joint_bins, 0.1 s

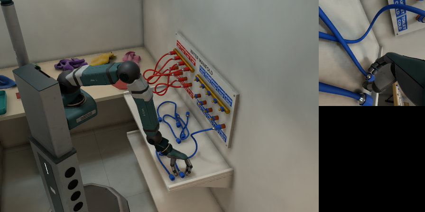R joints 66 63 105 -35 -37, 286 -532 796, -23 -38 -90, 80 -60 5, 33, tips 15 22 124, 21 71 125, 4 71 125. Torso joints 718. Base. Camera -600 -1247 2046, 58 56 -59, 70 -72 0

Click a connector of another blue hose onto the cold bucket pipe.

128 128 128 128 128 84 128 128 128 128 123 128 128 123 128 128 128 128 128
